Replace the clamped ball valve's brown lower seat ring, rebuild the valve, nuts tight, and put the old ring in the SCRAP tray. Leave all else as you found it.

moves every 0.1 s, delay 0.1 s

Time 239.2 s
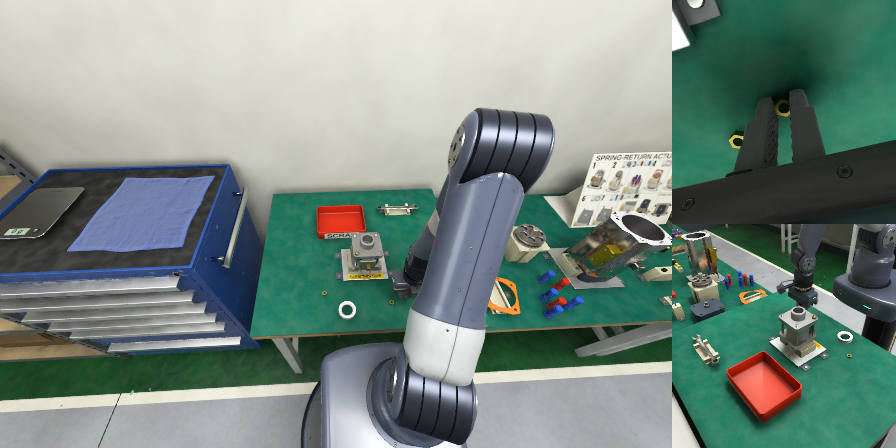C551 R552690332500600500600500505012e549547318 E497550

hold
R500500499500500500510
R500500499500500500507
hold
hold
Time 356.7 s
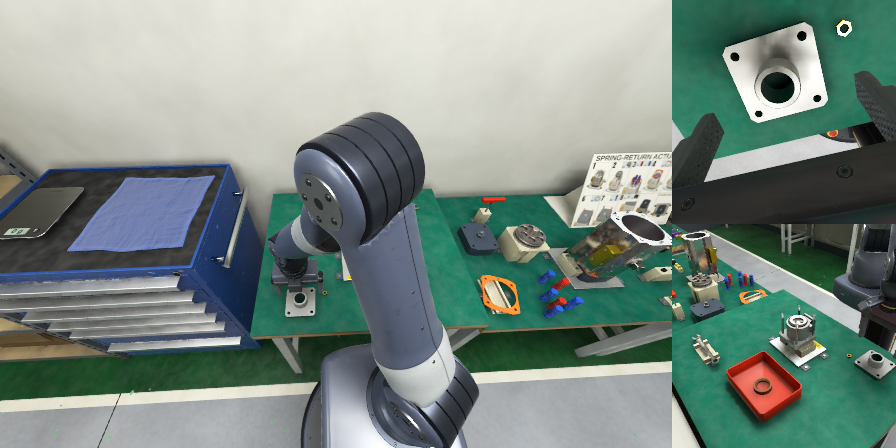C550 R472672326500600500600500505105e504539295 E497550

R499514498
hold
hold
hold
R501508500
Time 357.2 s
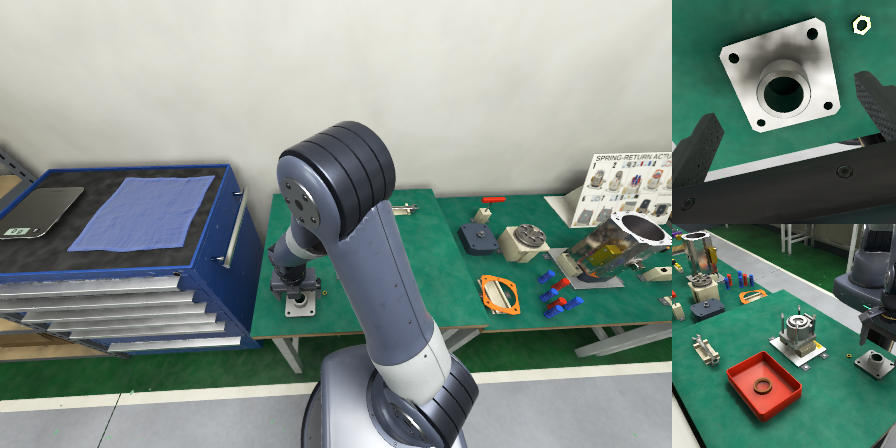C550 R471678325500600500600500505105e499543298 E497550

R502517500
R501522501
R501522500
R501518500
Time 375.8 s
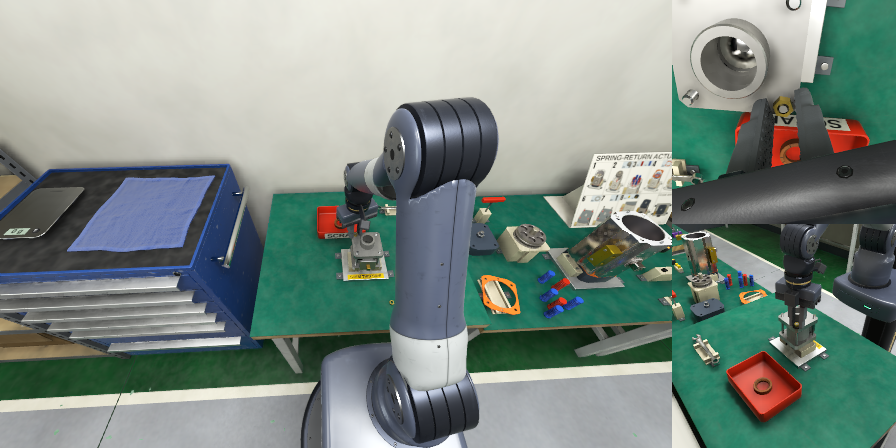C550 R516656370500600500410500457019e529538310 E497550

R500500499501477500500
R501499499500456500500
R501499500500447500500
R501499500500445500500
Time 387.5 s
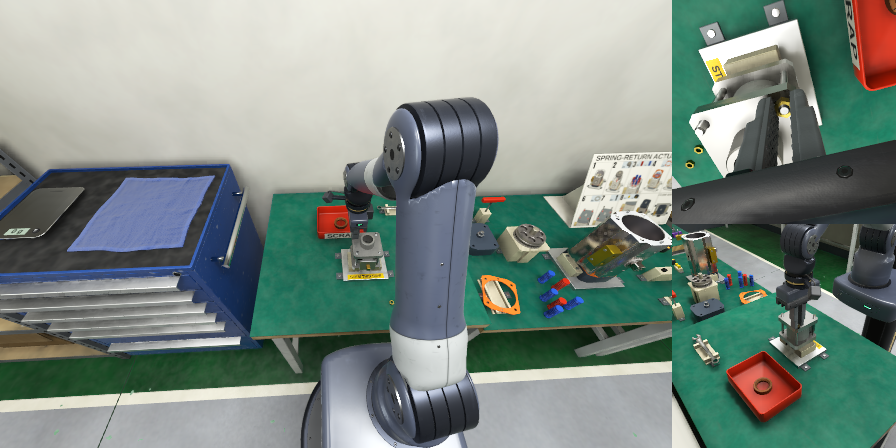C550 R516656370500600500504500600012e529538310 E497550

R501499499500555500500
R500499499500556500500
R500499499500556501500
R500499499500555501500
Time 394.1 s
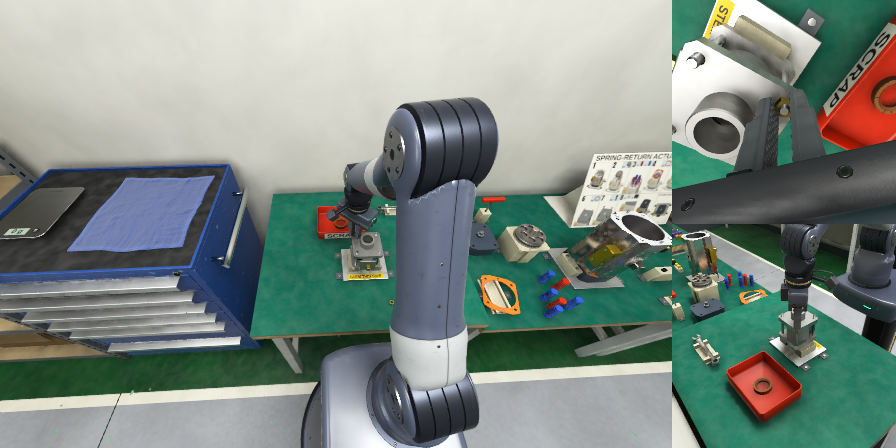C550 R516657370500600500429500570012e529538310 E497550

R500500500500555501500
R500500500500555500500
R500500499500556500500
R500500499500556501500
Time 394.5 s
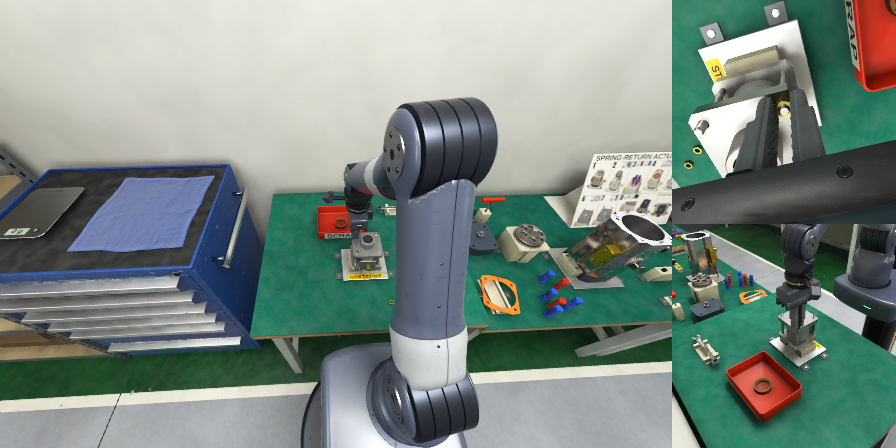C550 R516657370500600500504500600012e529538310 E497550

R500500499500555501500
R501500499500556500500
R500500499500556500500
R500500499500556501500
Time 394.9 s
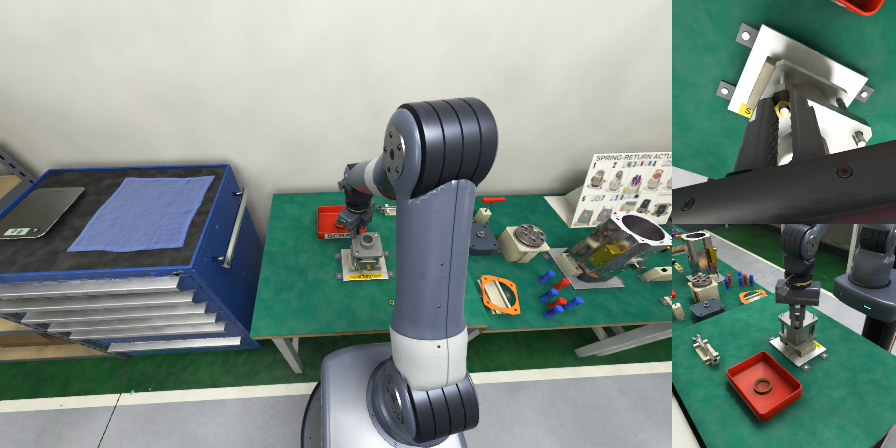C550 R516657370500600500577500564012e529538310 E497550

R500500499500555501500
R500500499500556501500
R500500498500556501500
R500500498500556501500
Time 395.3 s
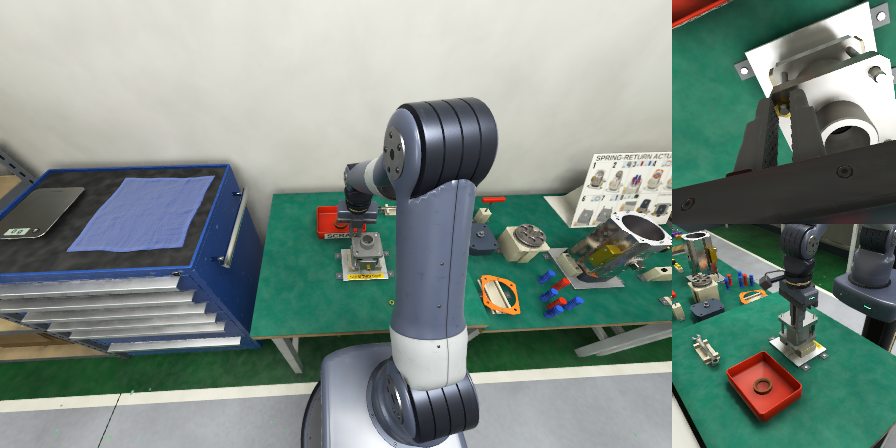C550 R516657370500600500599500486012e529538310 E497550

R500500498500555501500
R499500499500556501500
R499500499500555501500
R499500499500556501500
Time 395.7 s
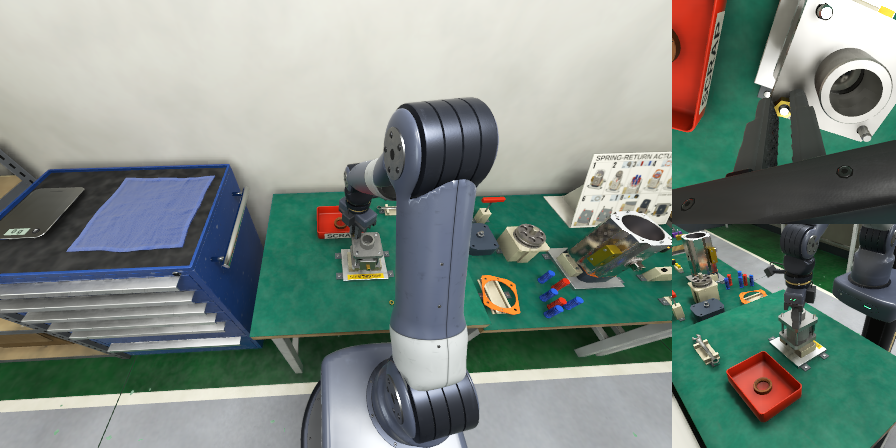C550 R516657370500600500557500418012e529538310 E497550

R499500499500556501500
R499500499500555501500
R499500499500555501500
R499500499500555501500
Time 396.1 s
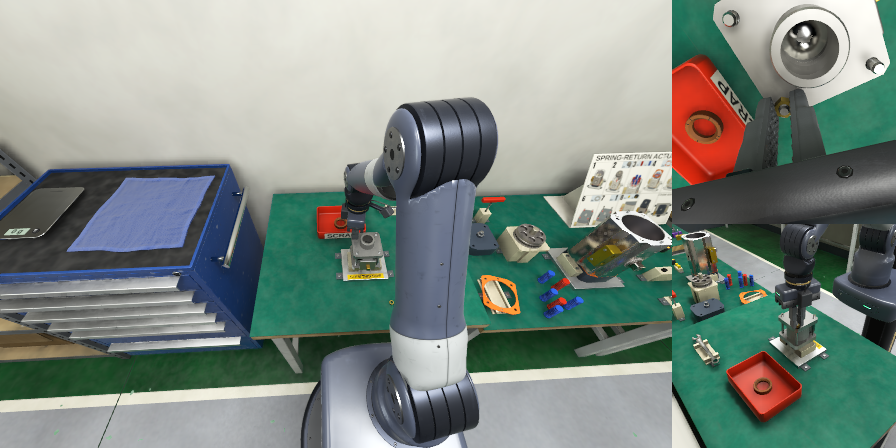C550 R516657370500600500477500403012e529539310 E497550

R499500500500554501500
R499500500500549501500
R499500500501540501510
R499500500501523500507
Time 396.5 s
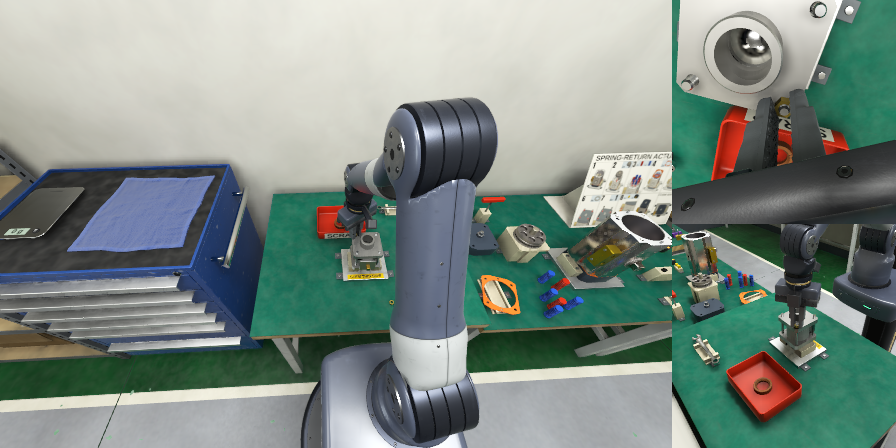C551 R513659368500600500416500446012e525540309 E497550

hold
hold
R501499499500496501500
R501499499500477500500
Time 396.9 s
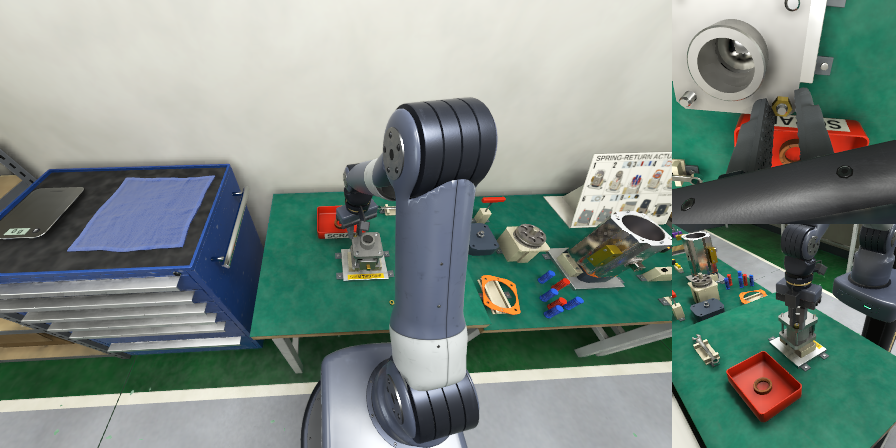C550 R516657370500600500410500456019e529539310 E497550

R501499499500456500500
R500499500500446500500
R501499500500445500500
R501500499500444500500
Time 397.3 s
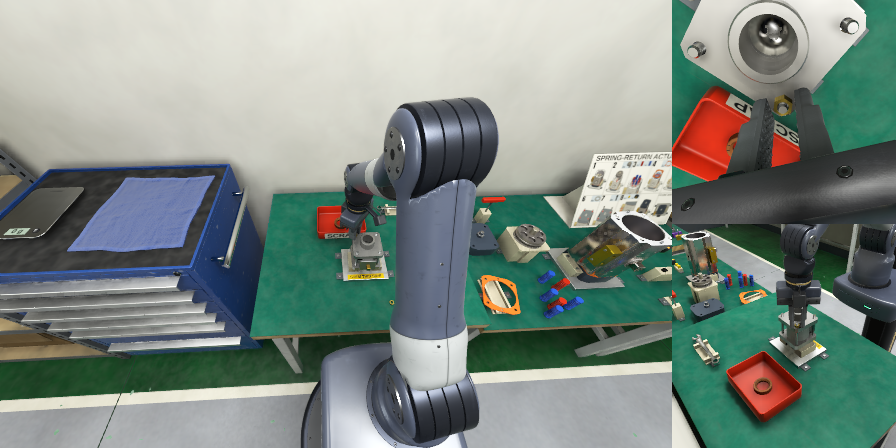C550 R516657370500600500454500411019e529538310 E497550

R501500499500445500500
R500500499500445500500
R500499500500444500500
R501499500500444500500
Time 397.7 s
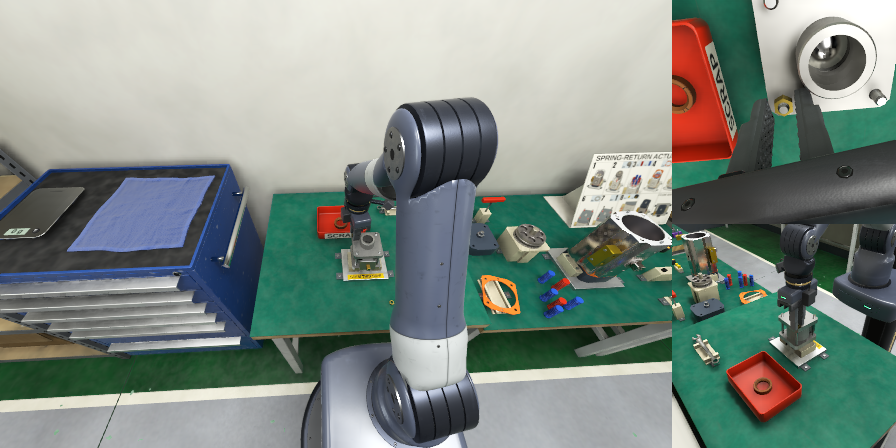C550 R516657370499600500534500406019e529539310 E497550

R501499499501444500500
R501500499501444500500
R500500499500445499500
R500499499500444499500
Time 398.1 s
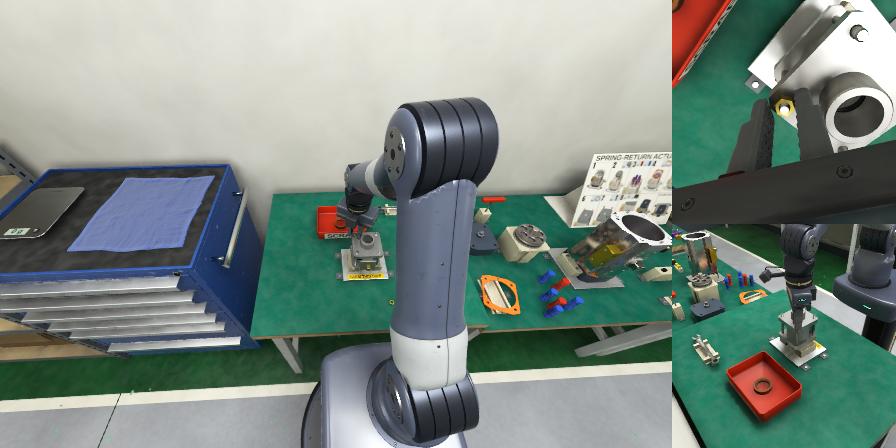C550 R516657370499600500593501463019e529538310 E497550

R500499499500444500500
R501499499500445500500
R501500500500445500500
R501500500500445500500
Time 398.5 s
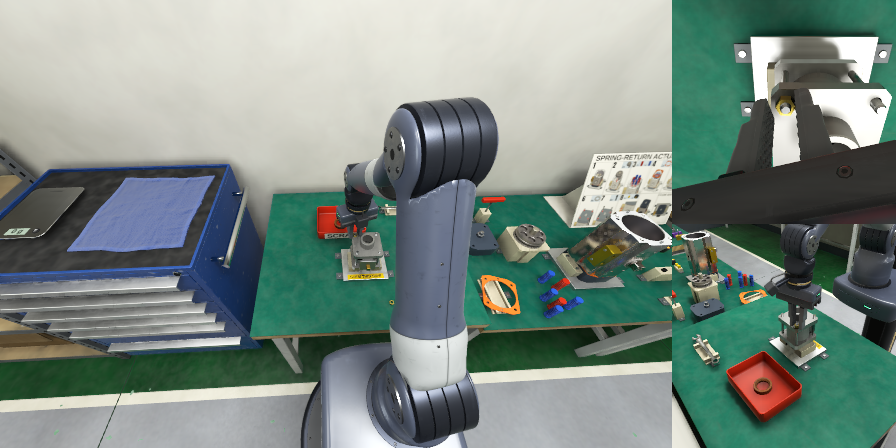C550 R516657370500600500590500544019e529538310 E497550

R501500499500445499500
R501499499501444499500
R500499499500444500500
R500499499500445500500
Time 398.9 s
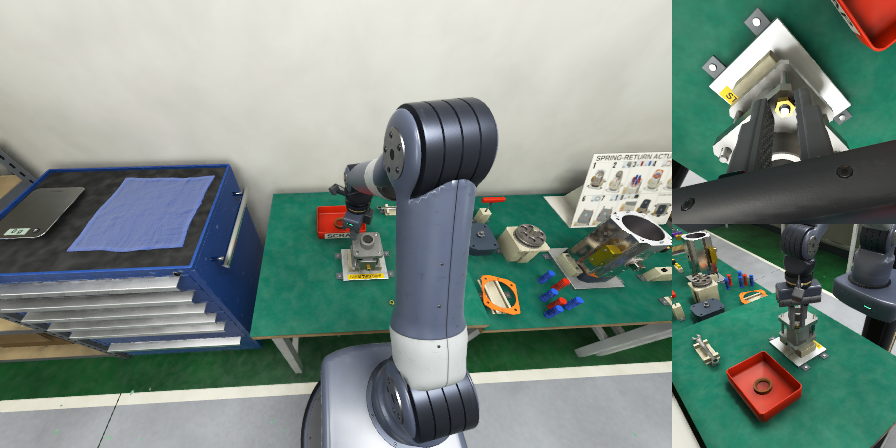C550 R516657370500600500527500596019e529538310 E497550

R501500500500445500500
R501499500500444500500
R500499500500446500500
R500499499501451500500
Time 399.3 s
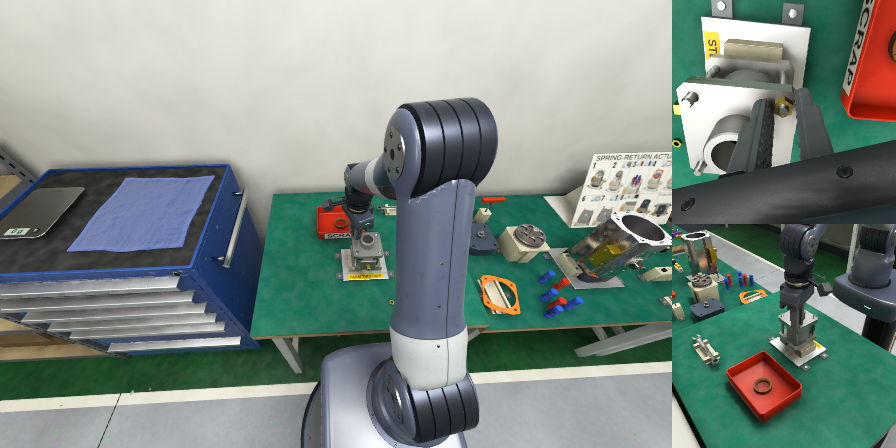C550 R516657370500600500448500585019e529539310 E497550

R501500499501460500500
R501500499500477500500
hold
R500499499500499500500
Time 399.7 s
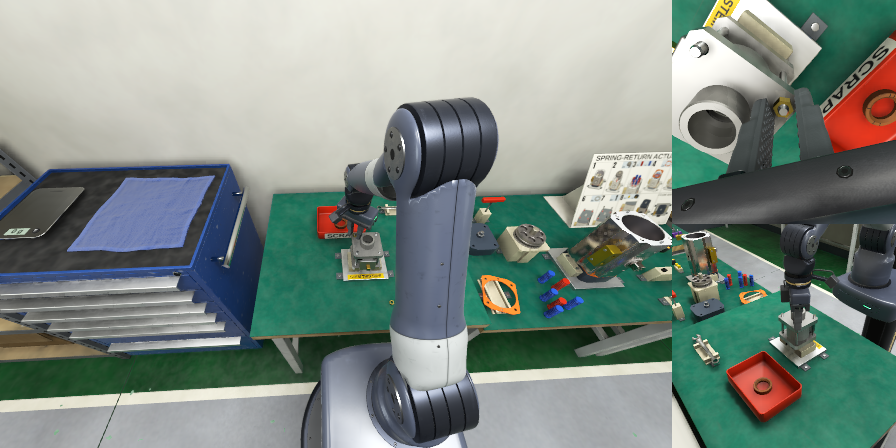C550 R516657370499600500414500552019e529539310 E497550

R501499499500500500490
hold
hold
hold
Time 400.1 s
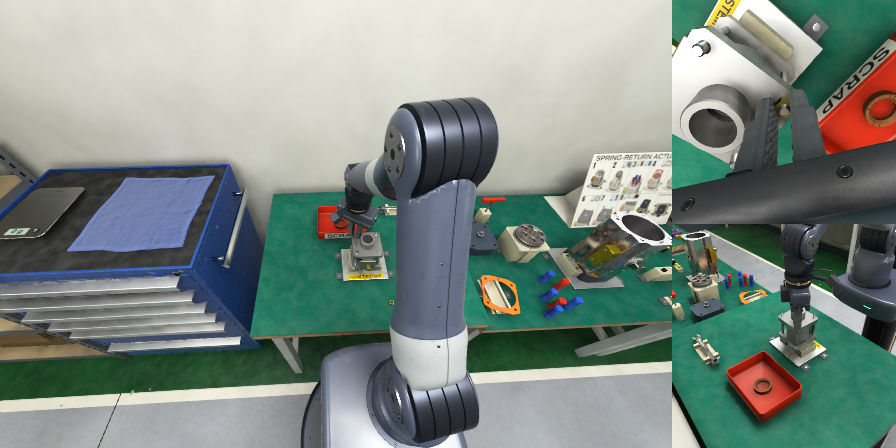C550 R516657370499600500414500551013e529538310 E497550

hold
R500500500500500500497
R500500500500500500497
R500500500501500500497
R500500500501500500506
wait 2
R500500500500523500500
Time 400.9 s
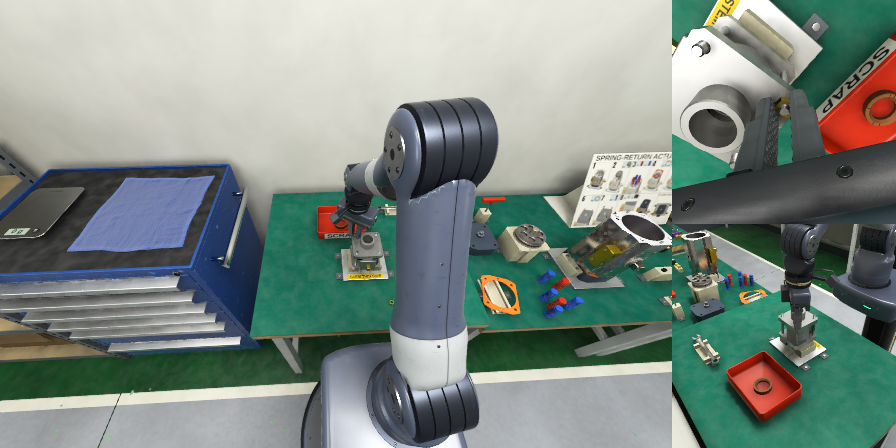C551 R513659368500600500415500552012e525540309 E497550

R500500500500546500500
R500500500500555501500
R500500500500556501500
R500500500500555501500
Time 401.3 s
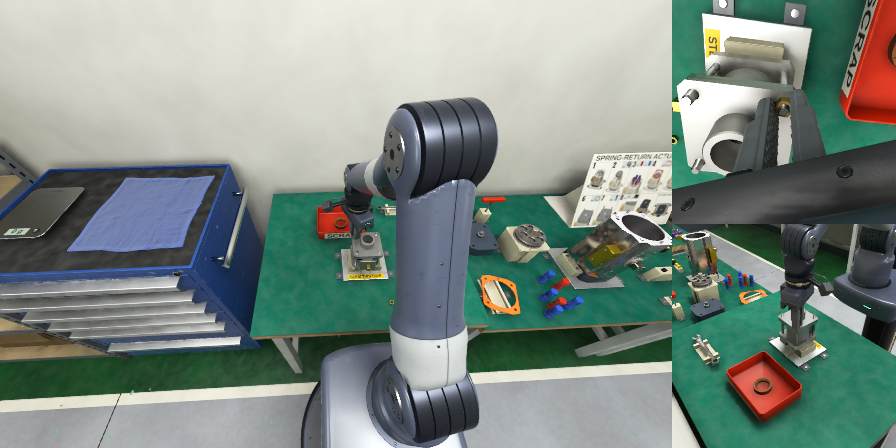C550 R516657370500600500463500593012e529539310 E497550

R500500499500555500500
R500500499500555500500
R500500499500555501500
R500500499500556501500
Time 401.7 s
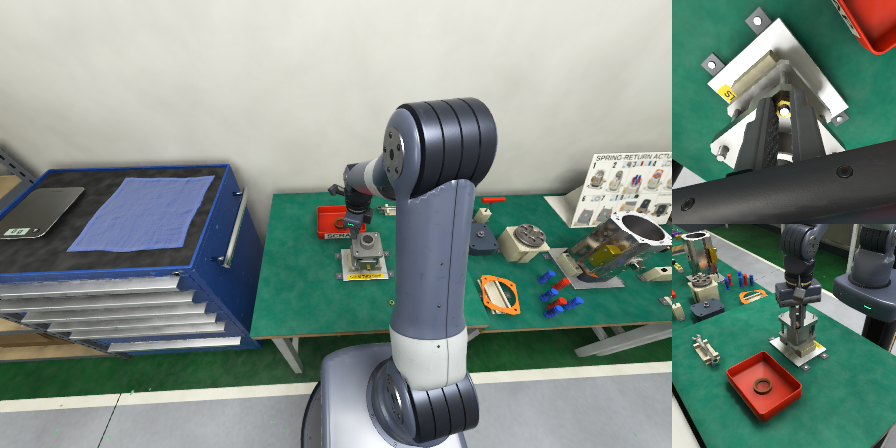C550 R516657370500600500543500590012e529539310 E497550

R500500499500556501500
R500500499500556501500
R500500499500556501500
R500500499500556501500
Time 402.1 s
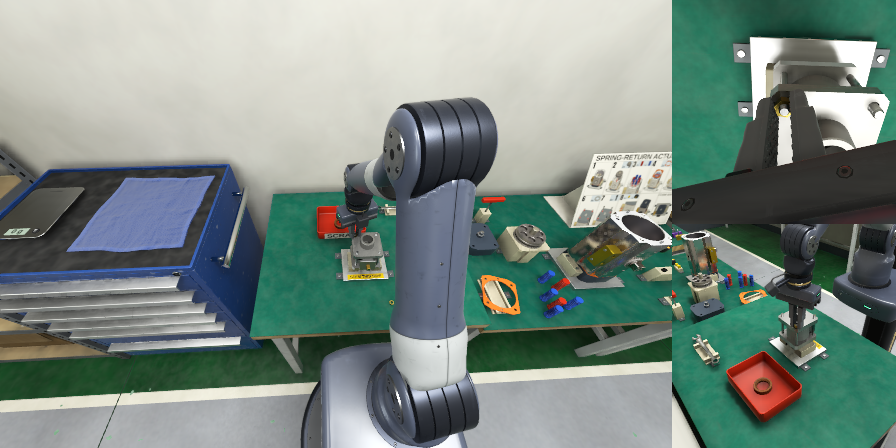C550 R516657370500600500596500528012e529539310 E497550

R500500499500555501500
R500500499500556501500
R500500499500556501500
R499500499500555501500
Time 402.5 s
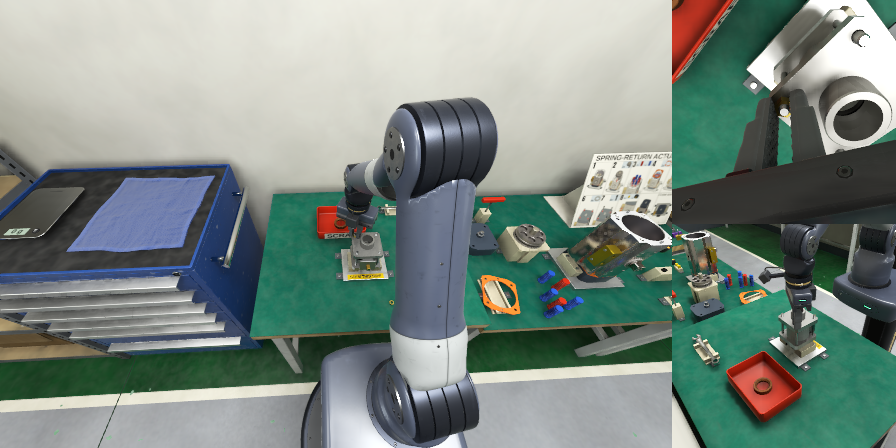C550 R516657370500600500585500447012e529539310 E497550

R499500499500555501500
R499500499500555501500
R499500499500556501500
R499500499500555501500
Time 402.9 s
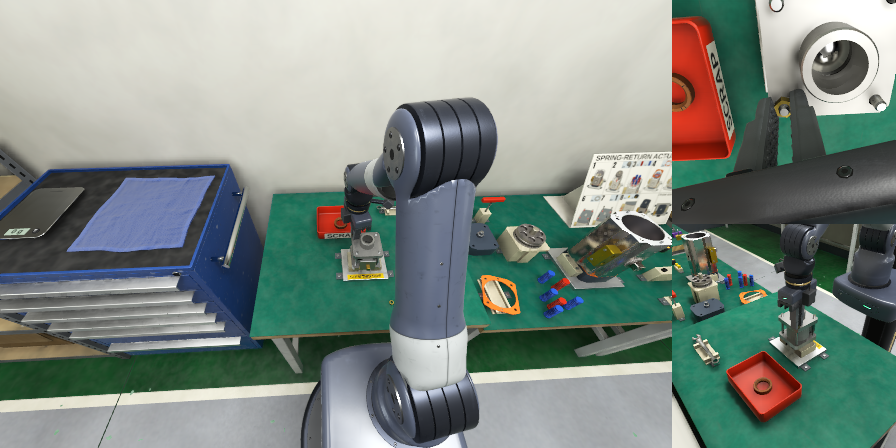C550 R516657370500600500519500402012e529539310 E497550

R499500499500556501500
R499500499500556501500
R499500500500555501500
R499500500501548501500
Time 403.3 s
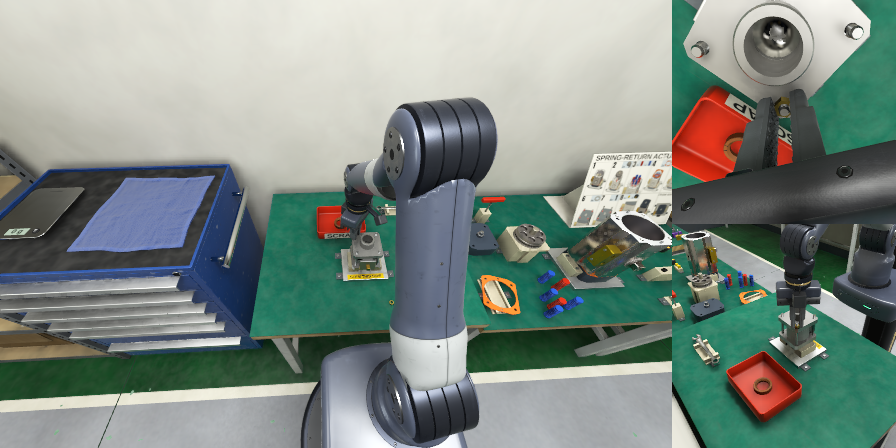C550 R516657370500600500440500420012e529539310 E497550

R499500500501540501510
R499500500500523500507
R499500500500508500500
hold
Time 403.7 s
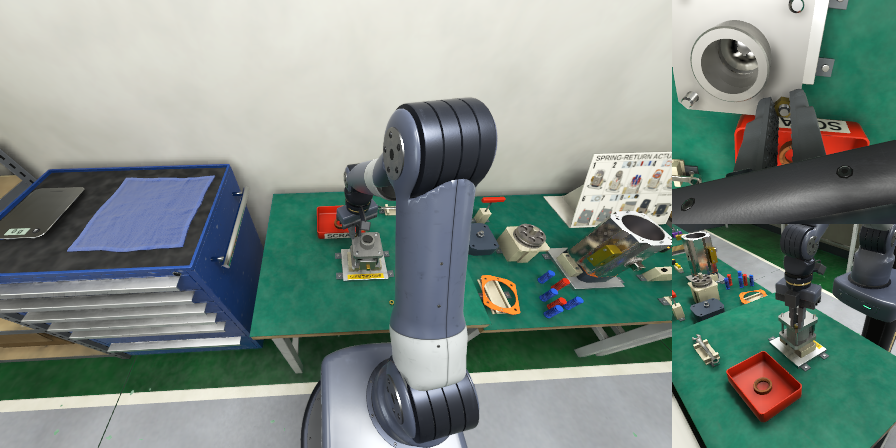C551 R513659368500600500410500457012e525541309 E497550

hold
hold
R501499499500497501500
R501499499500482500500
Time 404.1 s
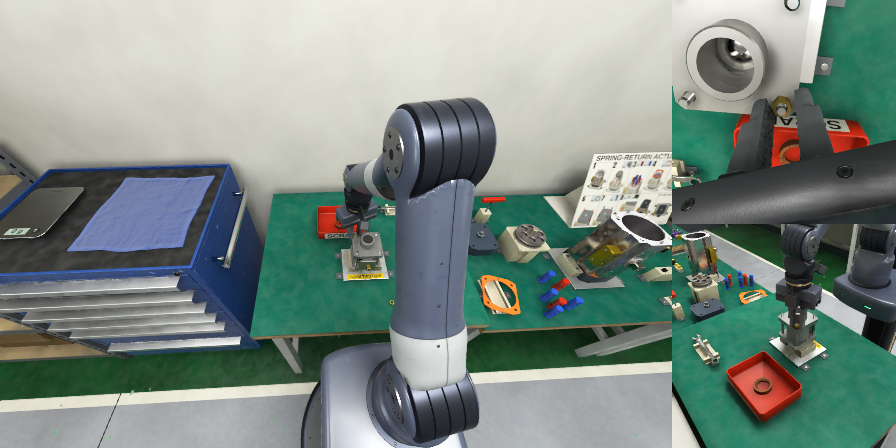C550 R516657370500600500410500456019e529539310 E497550

R501499499500464500500
R500499499500453500500
R501499500500447500500
R501500500500445500500
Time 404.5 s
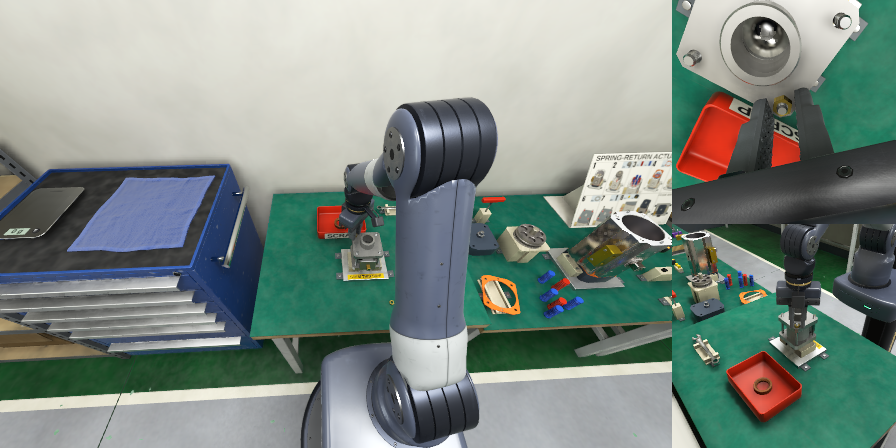C550 R516657370500600500446500416019e529539310 E497550

R501500499500444500500
R500500499500445500500
R500499499500445500500
R501499500500444500500
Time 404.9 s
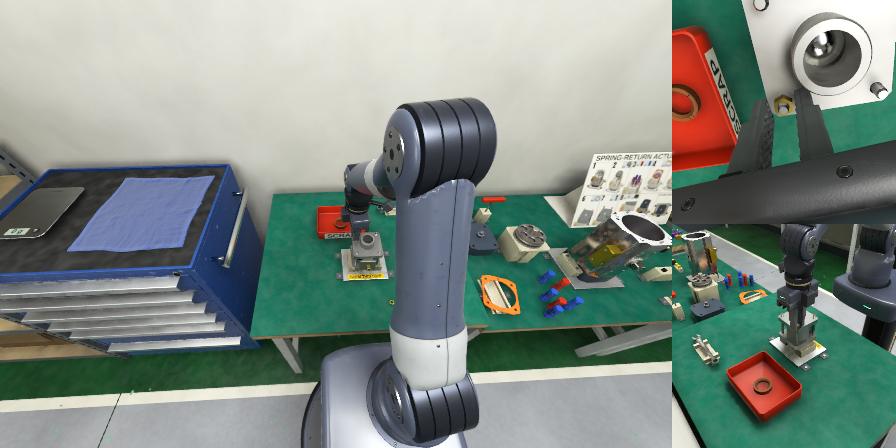C550 R516657370500600500526500404019e529539310 E497550

R501499499501446500500
R501500499501460500500
R500500499500474500500
R500499500500487500500
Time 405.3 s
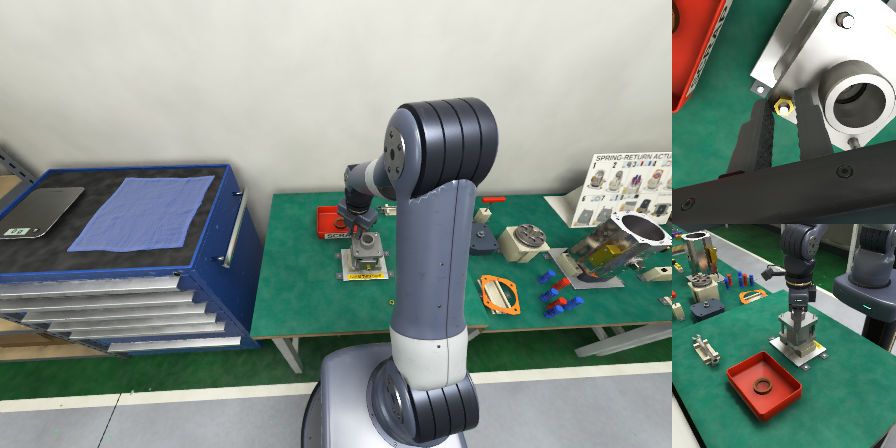C550 R516657370499600500582501442019e529538310 E497550

hold
R501499499500499500500
R501500499500500500490
hold
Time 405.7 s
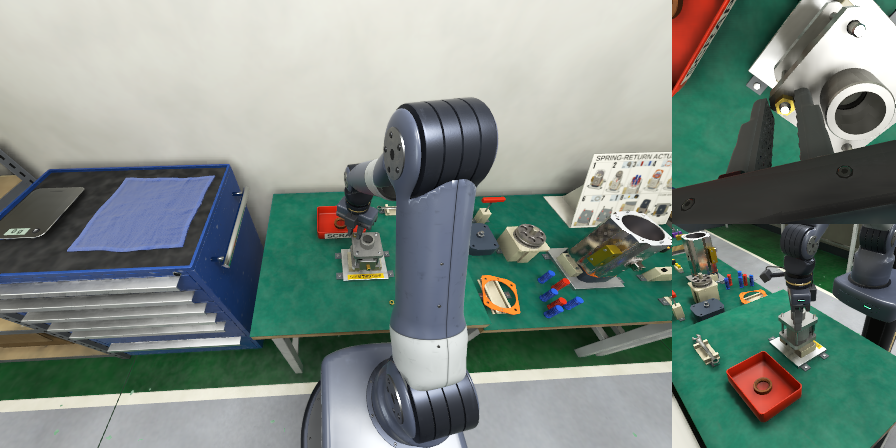C550 R516657370499600500586501449019e529539310 E497550

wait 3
R500499500500500500497
R500499500500500500497
R500499500500500500497
R500499500500500500497
R500499500500500500497
R500499500500500500497
R500499500500500500497
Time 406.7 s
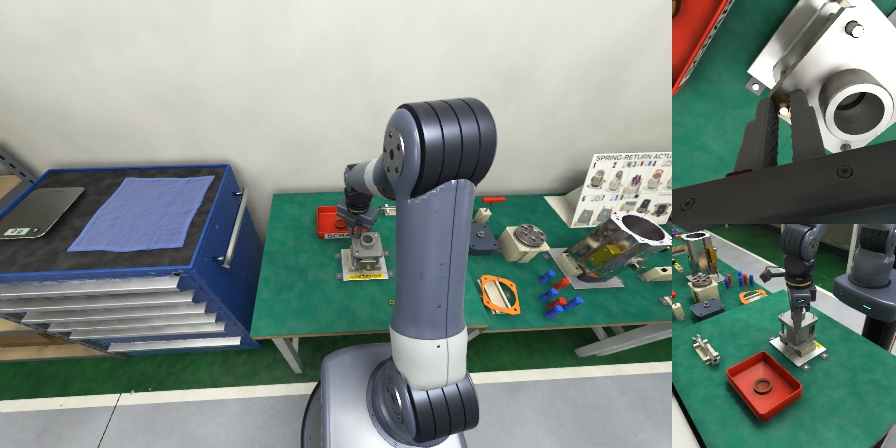C550 R516657370500600500586500449013e529539310 E497550

R500499500501500500497
R500499500501500501497
R500499500500500501506
hold
hold
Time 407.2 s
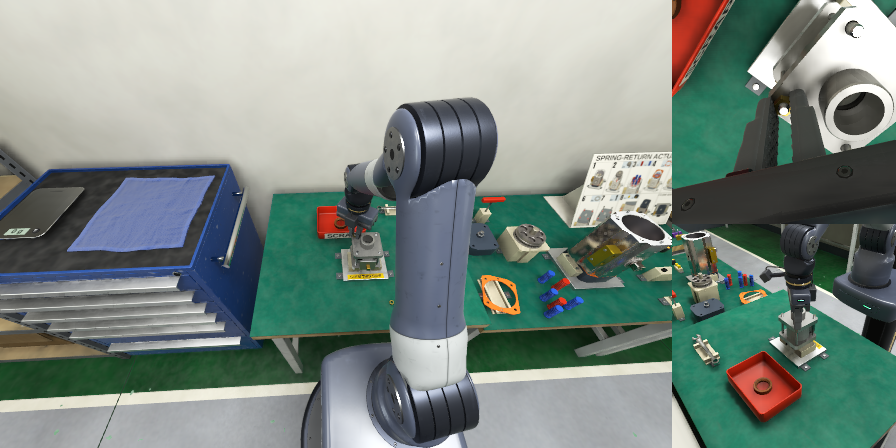C550 R516657370500600500586500449012e529539310 E497550

R500499500500510500500
R500499500500522500500
R500500500501536500500
R500500500501546500500
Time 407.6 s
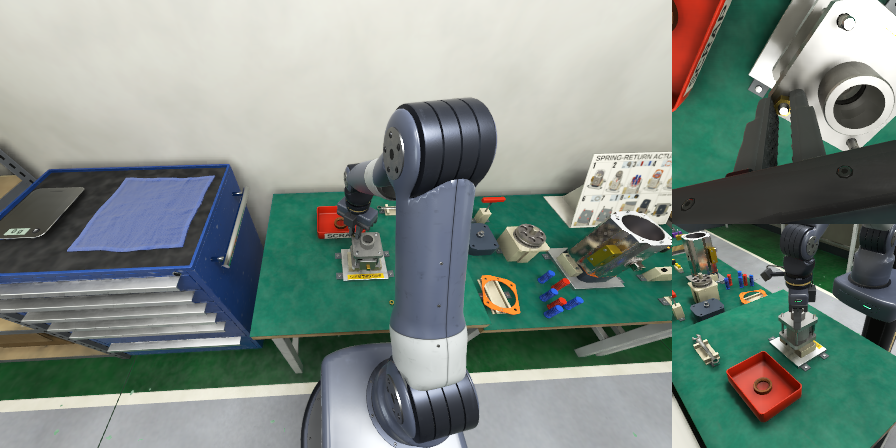C550 R516657370500600499577500436012e529539310 E497550

R500500500500540501500
R500499500500526501500
R500499499500513500500
R500499499501504500500
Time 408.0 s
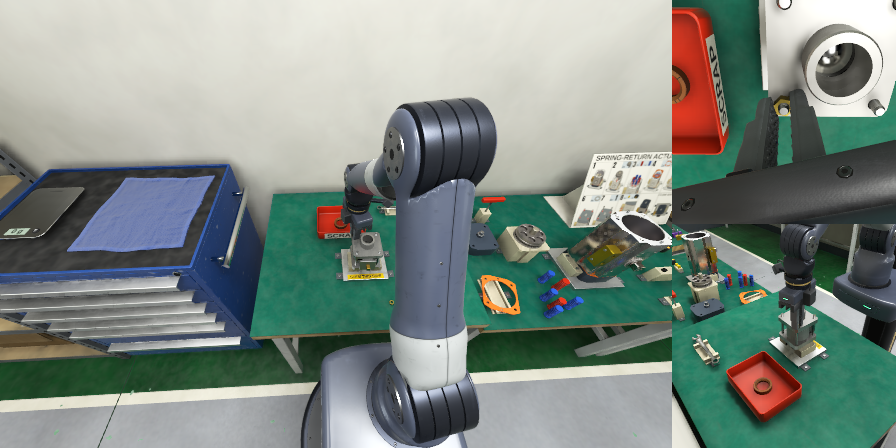C550 R516657370500600500532500405012e529539310 E497550

hold
hold
R500499499500500500510
R500499499500500500507
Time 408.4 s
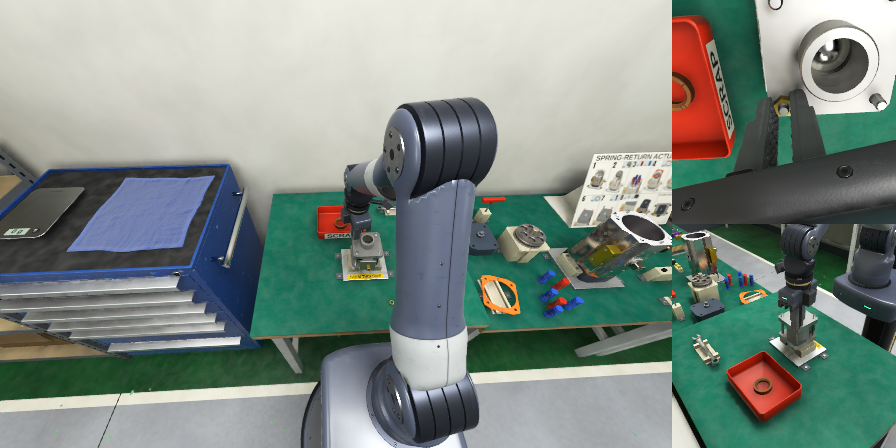C550 R516657370500600500528500404012e529539310 E497550

hold
hold
R501500500
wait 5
R501499499
hold
hold
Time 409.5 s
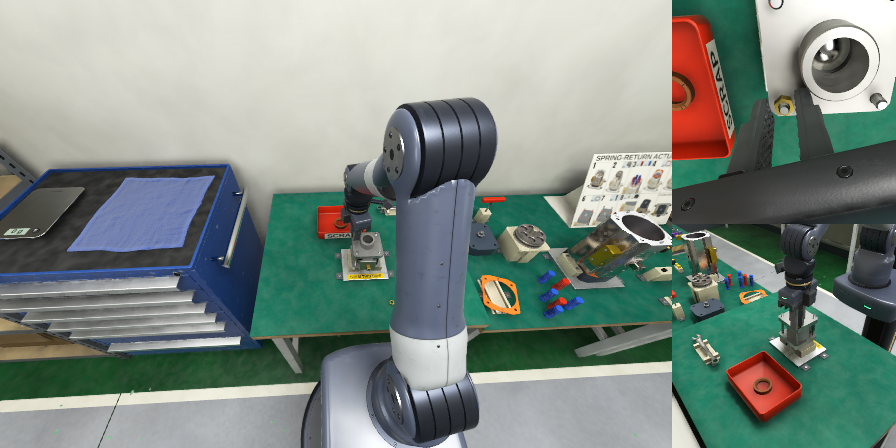C550 R516657370500600500528500404019e529539310 E497550

hold
R501487499
R503476497500499500500
R511474485500489500500
R520479471500479500505
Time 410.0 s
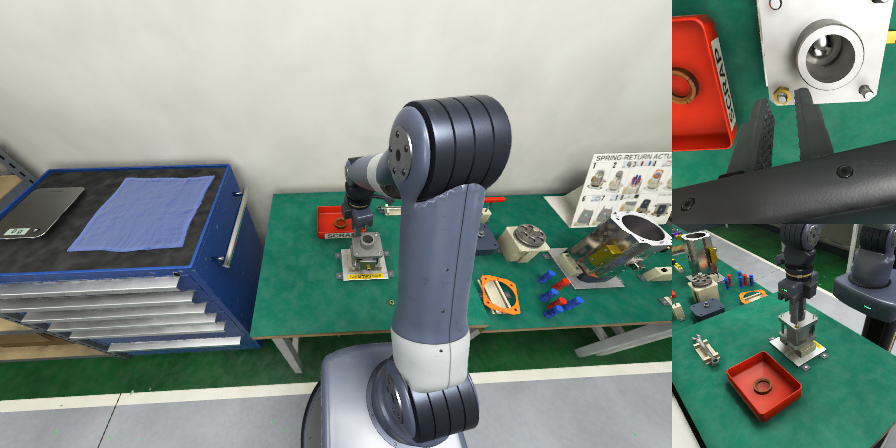C550 R517651369500600500531500405019e530537307 E497550

R526488460500474500500
R529498456500473500500
R530506455499471500500
R530512456499470500500
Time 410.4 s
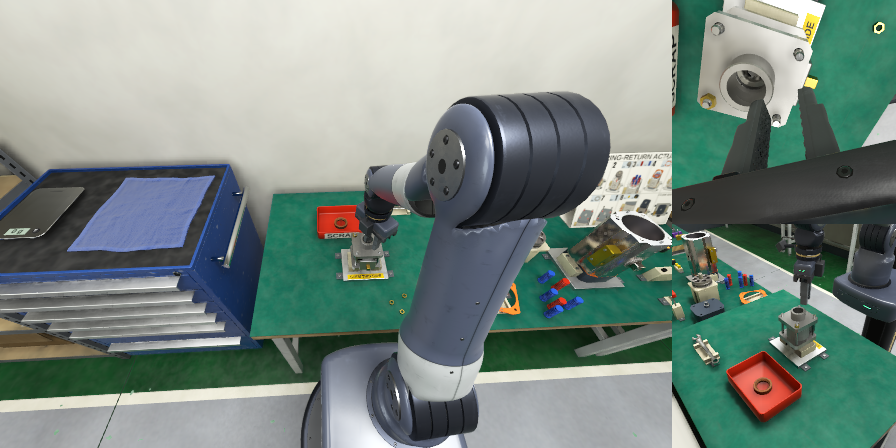C550 R525649351499600501564501423024e532532291 E497550

R528520459500469499500
R526526462500468499500
R522534468500468499500
R518542474500470500500
